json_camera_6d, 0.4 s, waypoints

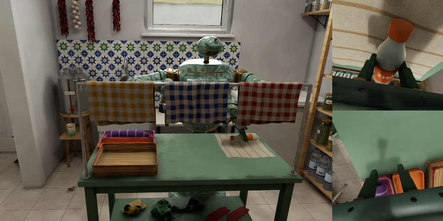R 4 69 1336, -2 95 31, 4 31 -95, 42. L 459 160 1357, 41 86 30, -5 -31 95, 44. Base. Camera 596, 2 -95 -30
{"right": {"position": [0.004, 0.069, 1.336], "rotation": [0.999, 0.006, 0.049, 0.045, 0.307, -0.951], "gripper": 0.042}, "left": {"position": [0.459, 0.160, 1.357], "rotation": [-0.909, 0.407, 0.086, -0.050, -0.311, 0.949], "gripper": 0.044}, "base": [0.000, 0.000, 0.000]}

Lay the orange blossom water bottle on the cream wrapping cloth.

{"right": {"position": [0.004, 0.068, 1.336], "rotation": [0.999, 0.006, 0.049, 0.045, 0.307, -0.951], "gripper": 0.042}, "left": {"position": [0.458, 0.173, 1.362], "rotation": [-0.910, 0.407, 0.085, -0.050, -0.311, 0.949], "gripper": 0.040}, "base": [0.000, 0.000, 0.000]}
